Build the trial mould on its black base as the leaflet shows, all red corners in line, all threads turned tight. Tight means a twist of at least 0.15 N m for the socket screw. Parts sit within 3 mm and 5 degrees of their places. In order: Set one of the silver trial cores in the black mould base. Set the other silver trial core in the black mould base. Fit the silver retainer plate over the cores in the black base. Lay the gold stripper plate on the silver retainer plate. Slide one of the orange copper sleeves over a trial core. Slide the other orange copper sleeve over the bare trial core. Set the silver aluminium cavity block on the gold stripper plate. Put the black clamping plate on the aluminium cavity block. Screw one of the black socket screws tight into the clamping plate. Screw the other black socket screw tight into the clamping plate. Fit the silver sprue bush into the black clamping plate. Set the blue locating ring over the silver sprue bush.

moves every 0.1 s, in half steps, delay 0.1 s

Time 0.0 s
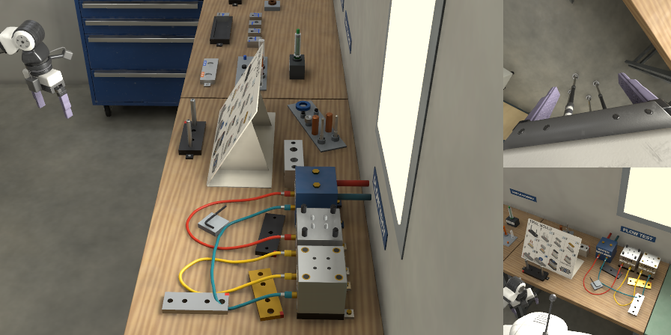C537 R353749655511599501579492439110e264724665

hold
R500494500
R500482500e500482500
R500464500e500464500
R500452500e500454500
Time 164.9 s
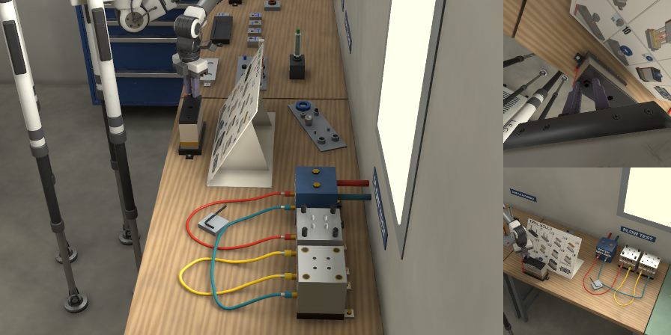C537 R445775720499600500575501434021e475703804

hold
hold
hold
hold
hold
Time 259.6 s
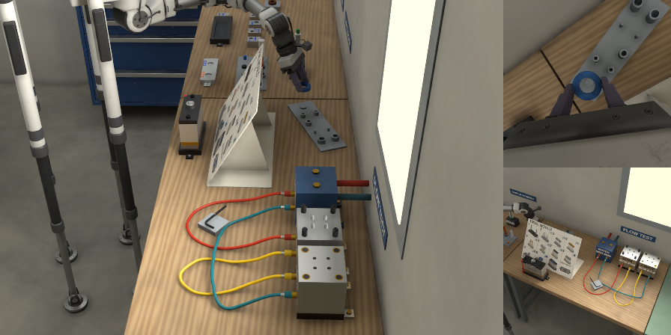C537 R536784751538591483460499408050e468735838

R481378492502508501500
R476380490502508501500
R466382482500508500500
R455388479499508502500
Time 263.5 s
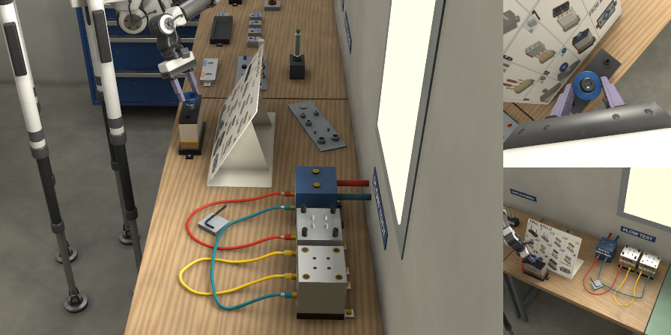C537 R444769705531591472433500425050e477707795

R500512500
R500512500
R500512500
R500512500
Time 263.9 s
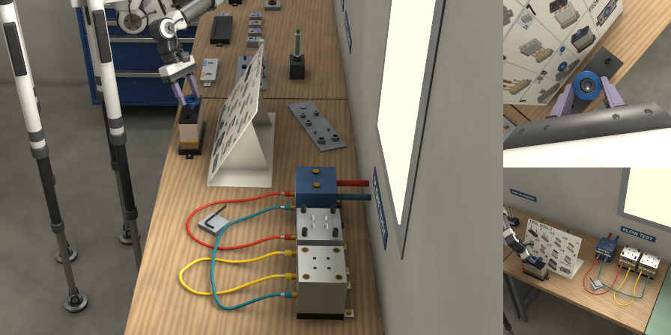C537 R445772705531591472433500425050e477709795

R500514500
R500516500
R500514500
R500508500
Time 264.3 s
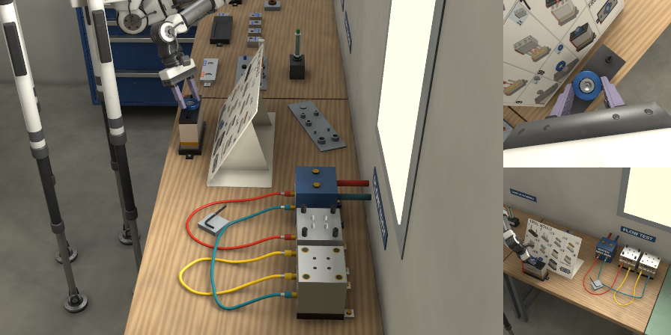C537 R445775705531591472433500425050e478710794

hold
hold
R500502500500500500514
hold
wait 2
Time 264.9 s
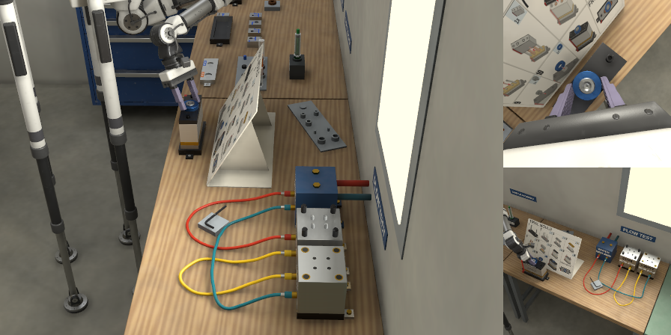C537 R445776705531591472433500425050e478710794

hold
hold
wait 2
R502496501
R502484501
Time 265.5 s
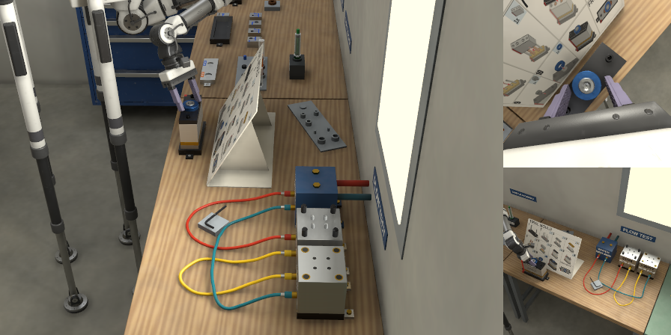C537 R444776705531591472433500426064e478710794

R497464505501500503500
R491444513501502507500
R485430524499502511500
R480424534500502513500
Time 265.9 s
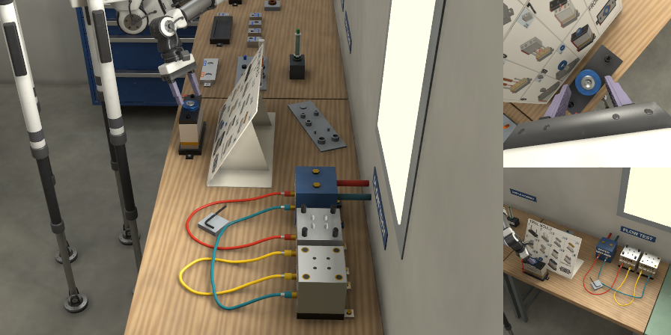C537 R444769706529592472433498426064e477708797

R476430537502502514500
R477442531501502512500e495500531
R482456522500502509500e497502519
R487468516e498498512
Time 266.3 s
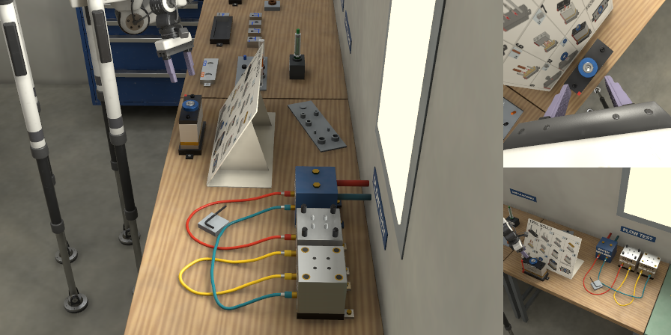C537 R439754713520594471432492427064e475706806

R493480510501500503500
R495488504
R499494502
hold
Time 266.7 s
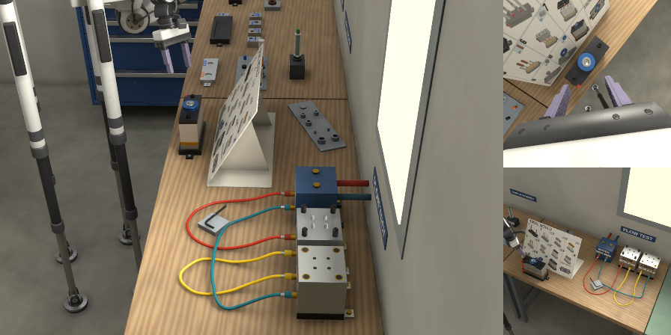C537 R437749715517594471432490427064e475705808

R500500500
hold
hold
hold
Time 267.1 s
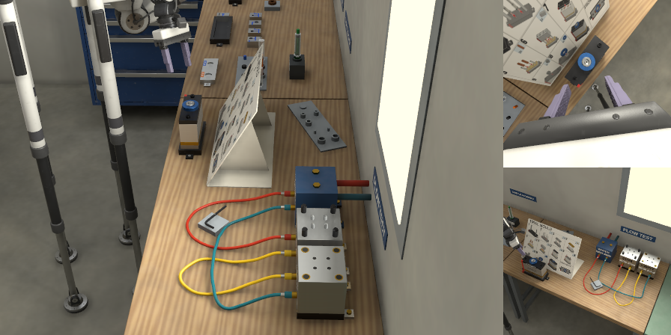C537 R437749715517594471432490427064e474705808

hold
hold
hold
hold
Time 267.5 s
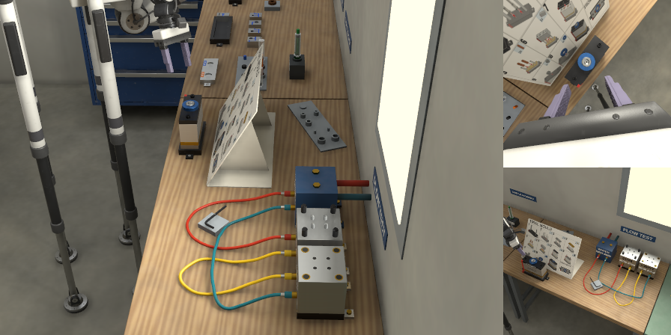C537 R437749715517594471432490427064e474705808

done
